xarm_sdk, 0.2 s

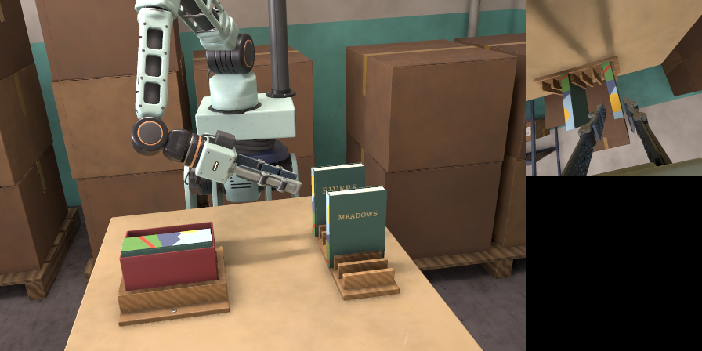R 477 120 141, -10 90 -41, -99 -11 -1, 38. Base. Camera 1363 83 516, -93 -1 -38, 1 100 -6
arm.set_servo_cartesian([477.1, 119.8, 140.8, -179.2, 65.5, -83.1])
arm.set_gripper_position(234)
base.move(0.0, 0.0, 0.0)

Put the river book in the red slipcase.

arm.set_servo_cartesian([474.9, 131.0, 136.8, -179.3, 65.5, -83.1])
arm.set_gripper_position(213)
base.move(-0.1, 0.0, 0.0)
